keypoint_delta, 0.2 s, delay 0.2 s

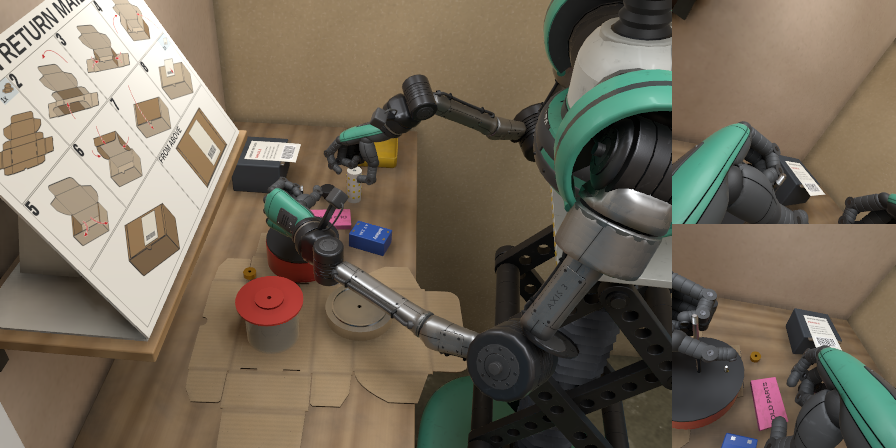R 27 713 1031, -15 97 -20, -81 -1 58, 22, tips 17 21 106, 17 73 107, 6 44 74, -10 40 67, -21 39 60. L -73 683 977, 17 18 97, 95 24 -21, 13, tips 14 -7 126, 21 -35 72, 6 -35 73, -9 -37 59, -22 -38 55. Base. Camera 839, 0 62 78, 100 0 0

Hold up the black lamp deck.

R500500500503500498496500503t500500500i500500500m500500499r500500500l501500500 L500500500488497503512503497t501465499i498500501m500500500r500500500l500500500 B500500500
